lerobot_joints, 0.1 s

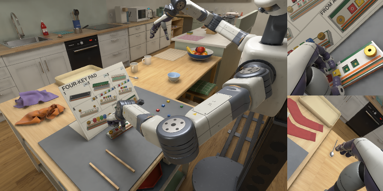R joints 108 29 -76 87 -106 93 -125, 616 -108 401, 0 0 -100, 100 0 0, 96, tips 15 -12 123, 21 106 124, 4 106 125, -13 107 122, -28 104 102. L joints 66 69 -84 96 66 -40 22, 580 374 29, 0 0 -100, -97 22 0, 8, tips 18 -30 106, 19 -63 109, 6 -43 71, -10 -40 63, -21 -40 57. Torso joints 625. Base. Camera 99 828 633, 49 -70 -53, -83 -56 -3
{"right_j1.pos": 108.5, "right_j2.pos": 29.2, "right_j3.pos": -76.5, "right_j4.pos": 86.5, "right_j5.pos": -106.3, "right_j6.pos": 93.1, "right_j7.pos": -125.0, "right_grip.pos": 100, "right_thumb_x.pos": 14.9, "right_thumb_y.pos": -12.0, "right_thumb_z.pos": 123.1, "right_index_x.pos": 21.1, "right_index_y.pos": 105.6, "right_index_z.pos": 124.2, "right_middle_x.pos": 3.9, "right_middle_y.pos": 106.3, "right_middle_z.pos": 125.3, "right_ring_x.pos": -12.5, "right_ring_y.pos": 106.7, "right_ring_z.pos": 121.6, "right_little_x.pos": -28.2, "right_little_y.pos": 104.4, "right_little_z.pos": 102.2, "left_j1.pos": 66.3, "left_j2.pos": 69.1, "left_j3.pos": -84.0, "left_j4.pos": 95.5, "left_j5.pos": 66.4, "left_j6.pos": -39.6, "left_j7.pos": 22.1, "left_grip.pos": 8, "left_thumb_x.pos": 17.9, "left_thumb_y.pos": -30.4, "left_thumb_z.pos": 106.5, "left_index_x.pos": 18.5, "left_index_y.pos": -63.1, "left_index_z.pos": 108.5, "left_middle_x.pos": 6.3, "left_middle_y.pos": -43.4, "left_middle_z.pos": 71.1, "left_ring_x.pos": -10.2, "left_ring_y.pos": -40.5, "left_ring_z.pos": 63.2, "left_little_x.pos": -21.2, "left_little_y.pos": -39.5, "left_little_z.pos": 57.1, "t1.pos": 625.2, "forward.pos": 0.0, "left.pos": 0.0, "turn_left.pos": 0.0}

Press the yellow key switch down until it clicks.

{"right_j1.pos": 108.5, "right_j2.pos": 29.2, "right_j3.pos": -76.5, "right_j4.pos": 86.5, "right_j5.pos": -106.3, "right_j6.pos": 93.1, "right_j7.pos": -125.0, "right_grip.pos": 100, "right_thumb_x.pos": 14.9, "right_thumb_y.pos": -12.0, "right_thumb_z.pos": 123.1, "right_index_x.pos": 21.1, "right_index_y.pos": 105.6, "right_index_z.pos": 124.3, "right_middle_x.pos": 3.9, "right_middle_y.pos": 106.3, "right_middle_z.pos": 125.3, "right_ring_x.pos": -12.6, "right_ring_y.pos": 106.7, "right_ring_z.pos": 121.6, "right_little_x.pos": -28.2, "right_little_y.pos": 104.3, "right_little_z.pos": 102.2, "left_j1.pos": 66.9, "left_j2.pos": 71.1, "left_j3.pos": -83.4, "left_j4.pos": 98.0, "left_j5.pos": 66.7, "left_j6.pos": -40.7, "left_j7.pos": 22.3, "left_grip.pos": 8, "left_thumb_x.pos": 17.9, "left_thumb_y.pos": -29.7, "left_thumb_z.pos": 106.9, "left_index_x.pos": 17.6, "left_index_y.pos": -63.1, "left_index_z.pos": 107.6, "left_middle_x.pos": 6.3, "left_middle_y.pos": -43.6, "left_middle_z.pos": 73.1, "left_ring_x.pos": -10.2, "left_ring_y.pos": -40.4, "left_ring_z.pos": 64.6, "left_little_x.pos": -21.1, "left_little_y.pos": -39.6, "left_little_z.pos": 58.3, "t1.pos": 625.2, "forward.pos": 0.0, "left.pos": 0.0, "turn_left.pos": 0.0}
